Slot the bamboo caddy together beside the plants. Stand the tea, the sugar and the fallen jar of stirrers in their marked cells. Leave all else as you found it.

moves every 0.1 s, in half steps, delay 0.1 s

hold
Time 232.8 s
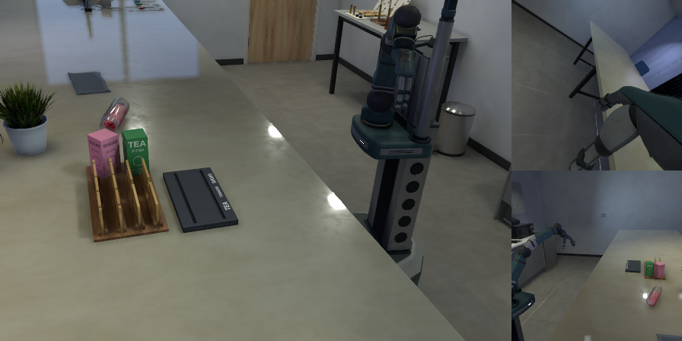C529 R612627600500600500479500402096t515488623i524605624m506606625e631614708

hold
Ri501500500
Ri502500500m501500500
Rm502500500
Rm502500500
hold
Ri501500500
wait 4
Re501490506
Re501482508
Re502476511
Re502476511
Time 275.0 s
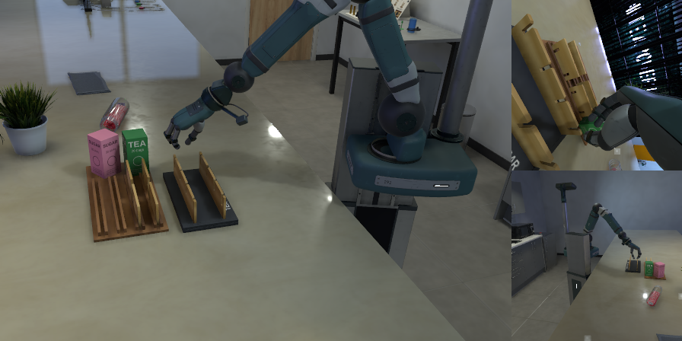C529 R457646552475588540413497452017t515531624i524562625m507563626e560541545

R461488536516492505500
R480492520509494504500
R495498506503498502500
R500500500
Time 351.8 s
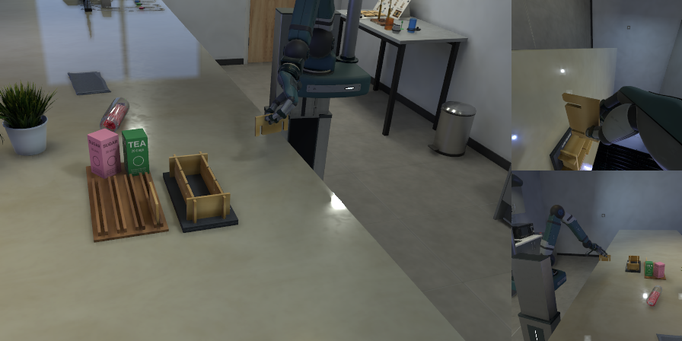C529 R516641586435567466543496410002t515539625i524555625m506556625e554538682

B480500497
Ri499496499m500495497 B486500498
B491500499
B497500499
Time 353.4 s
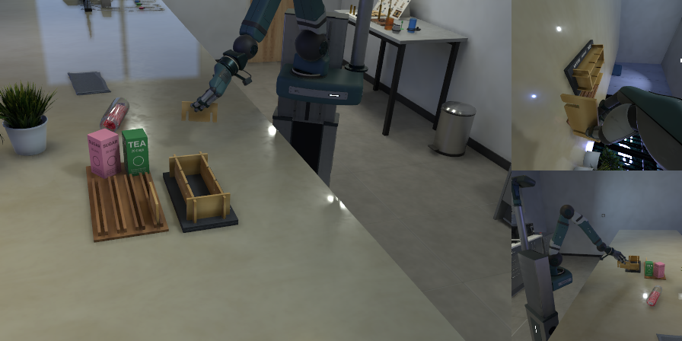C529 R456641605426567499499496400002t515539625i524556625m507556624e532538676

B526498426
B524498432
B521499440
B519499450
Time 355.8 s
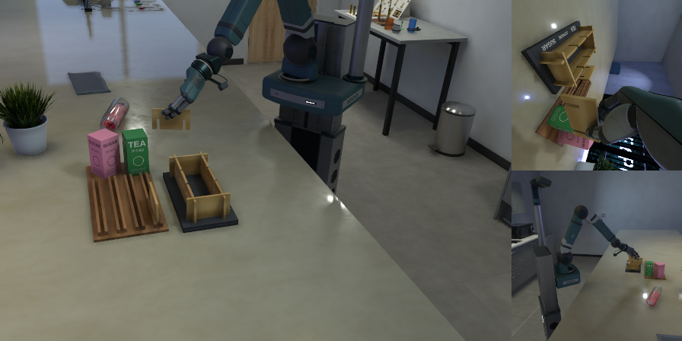C529 R448638573428568491508495400002t515539625i524556625m507556624e521540657

R549494405500482497500
R549492405498484499500
R549492405498484499500
R549494405498484499500
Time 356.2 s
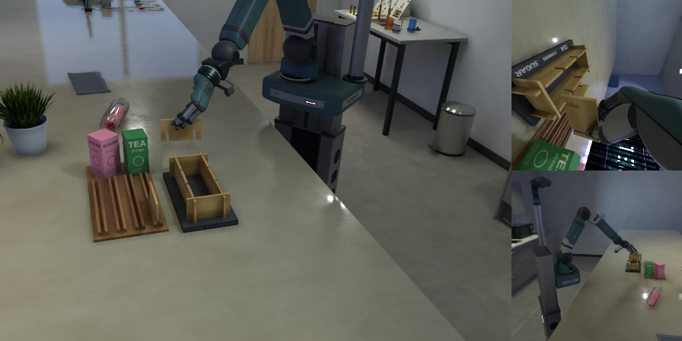C529 R457636553430569483519495402002t515539625i524556625m507556624e521544649

R548494404498484499500
R546496405498486499500
R547502408498486499500
R545520414500488500500
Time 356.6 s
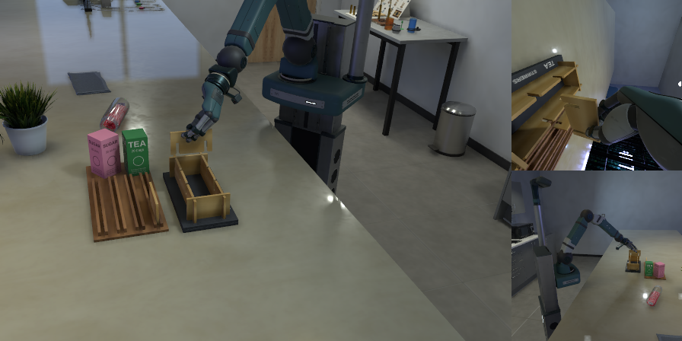C529 R465636535432570476528494404002t515539625i524556625m507556624e522548642

R541536423500490500500
R528544448498494499500t501509497m499497500
R516542475497496500500
R507528493
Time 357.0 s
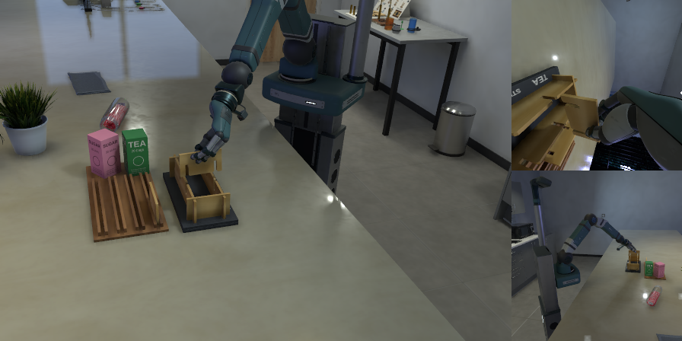C529 R472644521434570472534494406002t515539624i524556625m506557625e521557630

hold
Rm500496498
hold
hold
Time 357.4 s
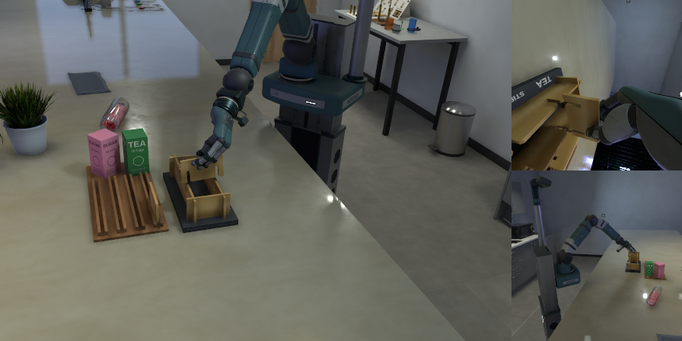C529 R472645521434570471534494406002t515539624i524556625m506556625e521557629

R497504500501500498500
R496508499
R493510500503502500500
R493508500
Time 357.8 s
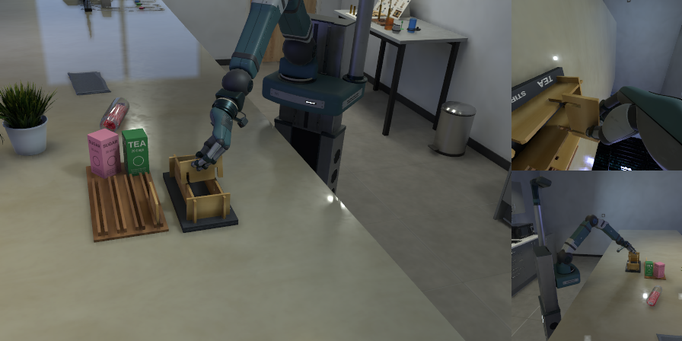C529 R472647521434570472534494406002t515539624i524556625m506556625e521558629

R496508499
R500510500500500500500
R500512500
R500512500
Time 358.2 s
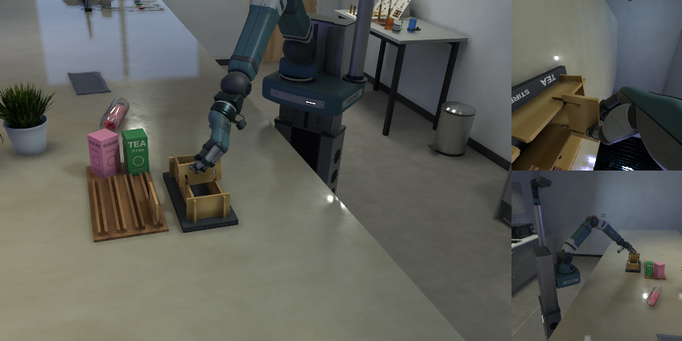C529 R471649521435570473534495406002t515539624i524556625m506556625e520559628

R500510500
R500510500
R500510500
R500510500
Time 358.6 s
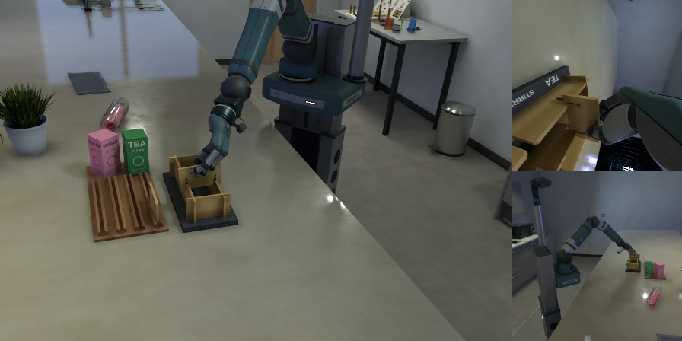C529 R471651521434570473534495406002t515539624i524556625m506556625e520560627

R500510500
R502512501
R502512501
R500512500
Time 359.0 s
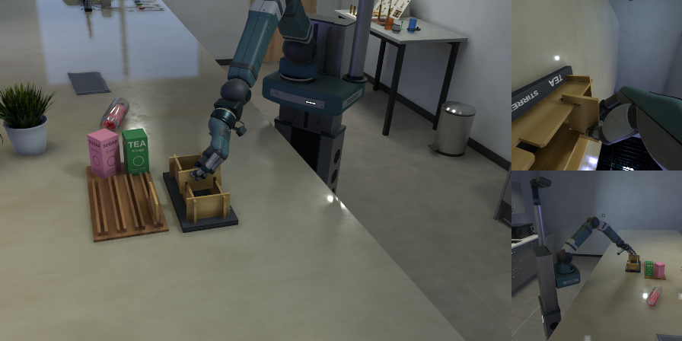C529 R471653521435570473534495406002t515539624i524556625m506556625e519561626

R500510500
R500510500
R500510500
R500510500
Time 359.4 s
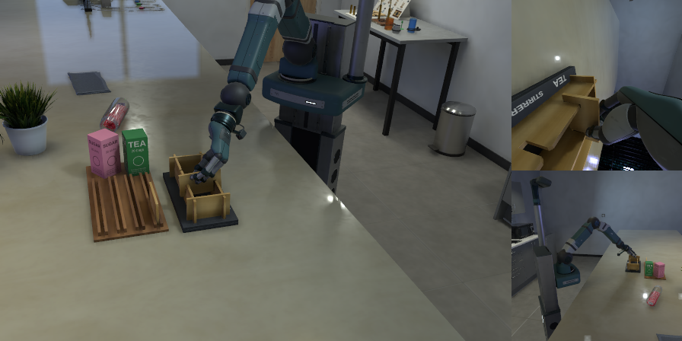C529 R471656521435570473534495406002t515539624i524556625m506556625e519562625

R502510501
R502512501
R502512501
R502510501
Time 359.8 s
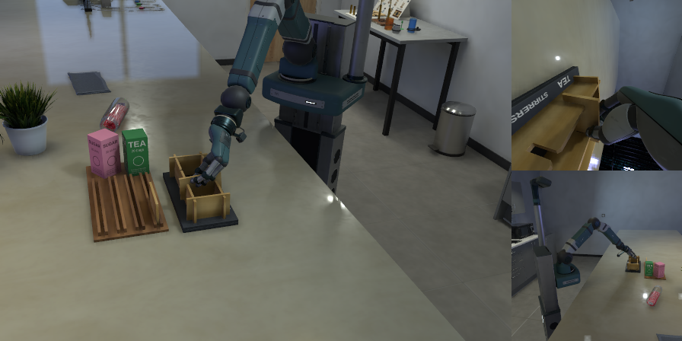C529 R471658521435571473534495406002t515539624i524556625m506556625e519563624

R502510501
R502510501
R503512500
R503512500
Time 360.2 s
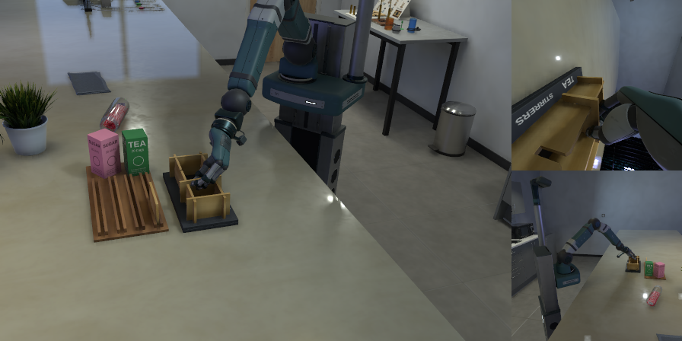C529 R471661521435571473534495406002t515539624i524556625m506556625e518564623

R502510501
R500510500
R500506500
hold
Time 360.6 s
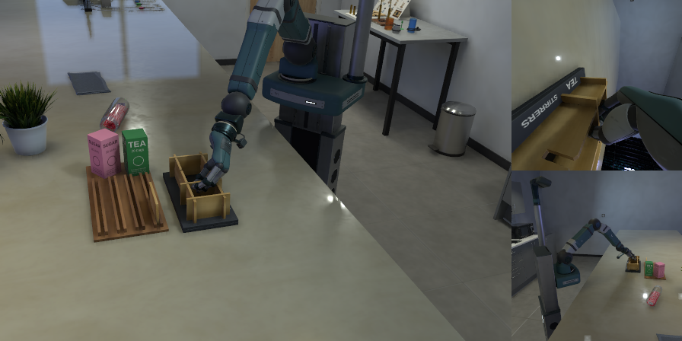C529 R472662521435570472534495406002t514539624i524556625m506556625e518565623

R500504500501500498500
hold
Rm500495498
Rt503512496i499494498m499493497
R500500500t504523490i498489495m499489494
Rt503519492i498490496m499490495
R500498500t501505498i499498499m500497499
Rt500498500i500502500m500502500
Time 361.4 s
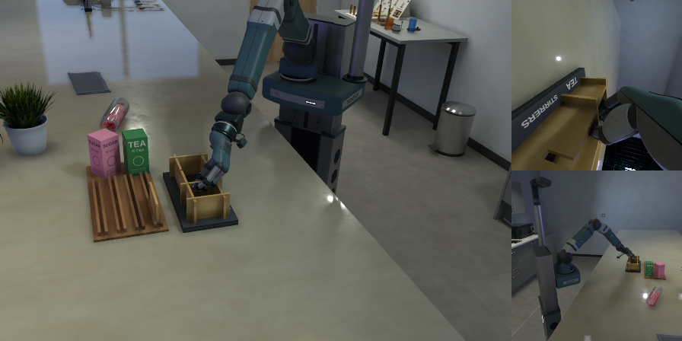C529 R472662521435571473534495406001t515540624i524555625m506556625e518565623

Rt500496500i500504500m500504500
R500500500t500494500i500506500m500506500
Rt500493500i500506500m500506500
Rt500496500i500503500m500503500
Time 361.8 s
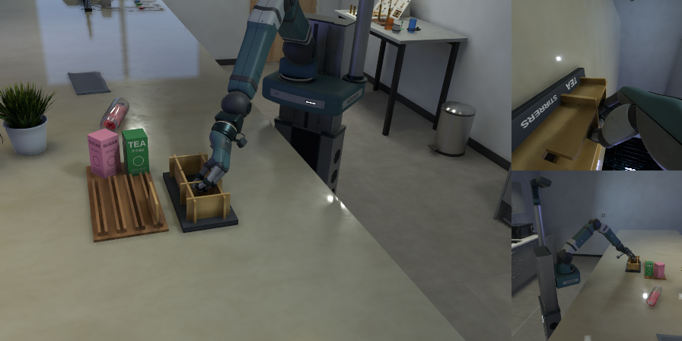C529 R472662521435571473534495406011t514535624i524560625m506560625e518565623

hold
R500496500t501500500
R500480500
R500464500
